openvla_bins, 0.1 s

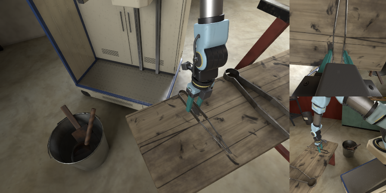R 193 40 624, 6 62 78, -91 36 -22, 36. Camera 1090, -5 -62 -79

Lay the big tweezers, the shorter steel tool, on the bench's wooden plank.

113 135 124 128 128 128 85
